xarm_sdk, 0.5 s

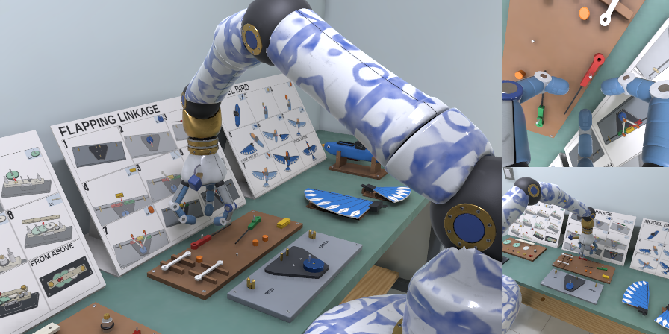R 636 -33 55, -2 0 -100, 96 28 -2, 43, tips 0 -30 132, 25 14 132, -26 15 132. Base. Camera -156 478 485, 74 -59 -32, -62 -79 1
arm.set_servo_cartesian([635.8, -32.9, 55.0, -179.0, 0.0, 106.5])
arm.set_gripper_position(258)
arm.move_thumb(0.0, -29.9, 132.3)
arm.move_index(25.0, 14.4, 132.1)
arm.move_middle(-25.9, 14.8, 132.3)
base.move(0.0, 0.0, 0.0)

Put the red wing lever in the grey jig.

arm.set_servo_cartesian([640.8, -30.7, 49.6, -179.5, -0.3, 107.8])
arm.set_gripper_position(257)
arm.move_index(24.9, 14.4, 132.2)
arm.move_middle(-26.0, 14.8, 132.3)
